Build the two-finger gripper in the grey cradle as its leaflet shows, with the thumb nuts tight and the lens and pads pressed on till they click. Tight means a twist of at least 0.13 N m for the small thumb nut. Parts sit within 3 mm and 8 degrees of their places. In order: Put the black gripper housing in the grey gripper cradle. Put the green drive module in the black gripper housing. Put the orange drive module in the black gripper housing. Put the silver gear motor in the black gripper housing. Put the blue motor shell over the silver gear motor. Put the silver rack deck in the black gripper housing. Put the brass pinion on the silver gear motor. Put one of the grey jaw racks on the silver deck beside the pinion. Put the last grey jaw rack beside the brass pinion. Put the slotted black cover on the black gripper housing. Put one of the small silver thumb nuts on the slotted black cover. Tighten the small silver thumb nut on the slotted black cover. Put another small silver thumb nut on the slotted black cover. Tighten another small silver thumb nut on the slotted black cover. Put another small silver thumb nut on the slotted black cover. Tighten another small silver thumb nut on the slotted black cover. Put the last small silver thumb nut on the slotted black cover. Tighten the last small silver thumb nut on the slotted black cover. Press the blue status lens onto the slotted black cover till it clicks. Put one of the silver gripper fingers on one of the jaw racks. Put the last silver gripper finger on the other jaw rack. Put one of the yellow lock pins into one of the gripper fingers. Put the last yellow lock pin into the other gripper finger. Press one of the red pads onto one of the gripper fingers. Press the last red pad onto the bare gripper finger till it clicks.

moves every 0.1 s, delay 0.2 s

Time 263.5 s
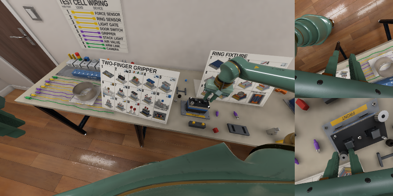C553 R587616333500600500405500531023e630544276 L413566274500600500439500579025e363535226

R499500500501552500500
R499500500500555500500
R500500500500555501500
R500500500501555501500
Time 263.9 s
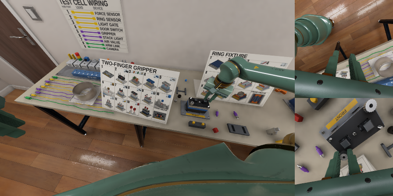C553 R587616333500600500429500570017e629544276 L413566274500600500439500579025e363535227

R500500500501555500500e500497501
R500500500500547500514
R500499500500508500506
R500499499500467500500
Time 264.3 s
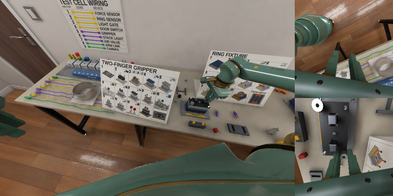C553 R587616333500600500503500600017e629544276 L413566274500600500439500579025e363535226

R500499499500449500500
R500500500500445500500
R500500500500445500500
R500500500500445500500
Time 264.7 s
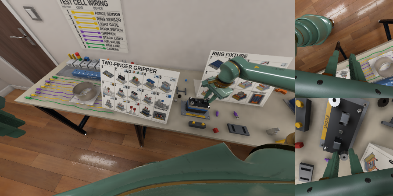C553 R587616333500600500458500591023e629544276 L413567274500600500439500579025e363535226

R500500500500445500500
R500500499499449499500
R500499499499468499500
R500499500500489500500
